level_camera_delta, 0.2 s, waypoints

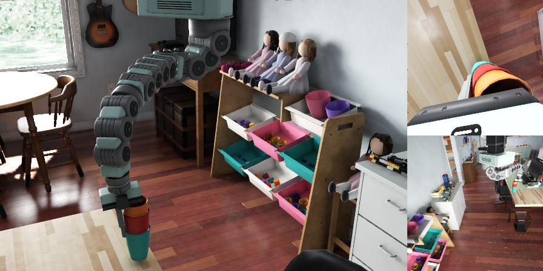R -226 726 1081, 9 100 2, 95 -9 29, 12. Base. Camera 1632, 0 37 93, 100 1 0

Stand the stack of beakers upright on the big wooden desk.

R500500500500500500496 B488477438
